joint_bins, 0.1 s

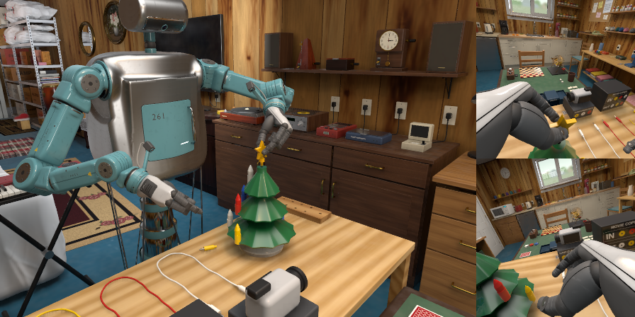R joints 2 36 -11 121 35 -44 69, 478 -185 981, 30 76 -57, 93 -37 0, 25, tips 15 19 124, 15 75 126, 6 44 74. L joints 74 32 -69 99 58 -50 80, 550 -4 1101, -6 -70 -71, -100 5 4, 0, tips 15 -36 124, 16 -55 125, 7 -45 63. Torso joints 369. Base. Camera 1116 -676 1345, -67 68 -29, 72 70 -2

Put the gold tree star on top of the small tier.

128 128 128 128 128 128 128 65 128 128 128 128 128 128 128 128 128 127 128 128 128 127 129 128 0 128 128 128 128 128 128 128 128 128 128 128 128 128
